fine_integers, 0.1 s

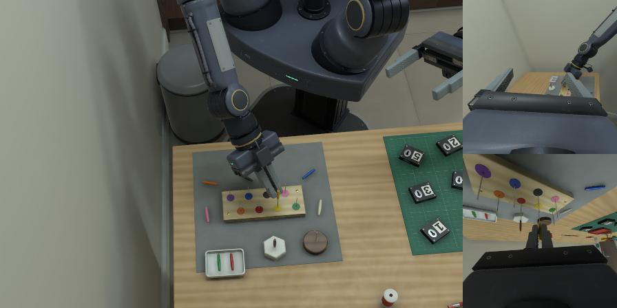R 496 208 82, 21 64 -74, -95 32 0, 6. L 284 373 343, 93 -36 -7, -36 -84 -40, 110. Camera 987 503 1159, -41 -34 -85, -57 82 -5
49650,20791,8197,-14490,20113,5672,624,28412,37343,34346,-21036,8753,-21216,11000

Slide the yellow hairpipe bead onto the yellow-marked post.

49655,20766,8003,-14489,20114,5674,597,28404,37349,34345,-21018,8760,-21217,11000
